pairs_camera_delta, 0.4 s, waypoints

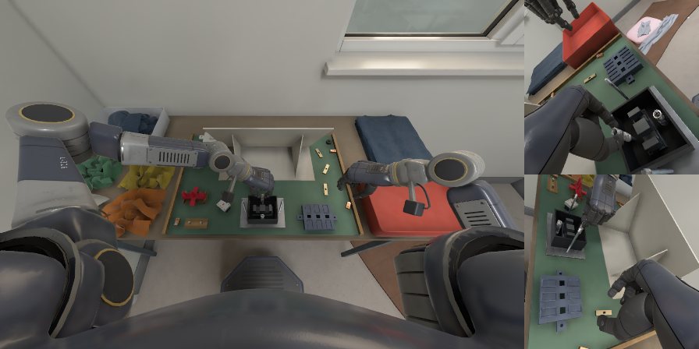R 267 52 538, 0 53 85, -82 -49 30, 18, tips 15 24 125, 16 70 126, 6 43 74, -10 40 66, -21 39 59. L 2 75 630, 2 54 84, -100 1 2, 3, tips 15 -33 124, 16 -57 126, 6 -44 67, -10 -42 59, -21 -41 54. Base. Head 0 58. Camera 1472, 0 -53 -85

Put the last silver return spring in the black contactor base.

R: position x=+1 y=+0 z=+0 rotation rx=-0.2 ry=+0.1 rz=+0.2 grip=-1 thumb thumb_x=+0 thumb_y=+0 thumb_z=+0 index index_x=+0 index_y=+0 index_z=+0 middle middle_x=+0 middle_y=+0 middle_z=+0 ring ring_x=+0 ring_y=+1 ring_z=-1 little little_x=+0 little_y=+0 little_z=+0 | L: position x=+0 y=+5 z=+8 rotation rx=+0.7 ry=-0.6 rz=+0.3 grip=-3 thumb thumb_x=+1 thumb_y=-6 thumb_z=-1 index index_x=+1 index_y=+5 index_z=-2 middle middle_x=+0 middle_y=+0 middle_z=+0 ring ring_x=+0 ring_y=+0 ring_z=-1 little little_x=+0 little_y=+0 little_z=+0 | base forward=+0 left=+0 turn_left=+0.0
